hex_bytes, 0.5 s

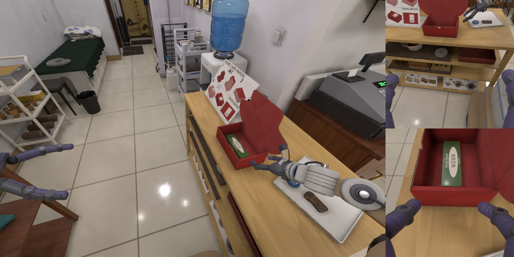R 290 535 378, -24 65 72, 96 3 29, 72, tips 0 -45 146, 0 44 147. L -308 319 204, 79 47 39, 44 -1 -90, 126, tips 0 75 146, 0 -74 147. Base. Camera 653, 0 68 73, 100 0 0

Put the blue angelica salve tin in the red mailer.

407BE662F79A8C38276CF800800800800800800800800800800800800000800800800800800800800800800
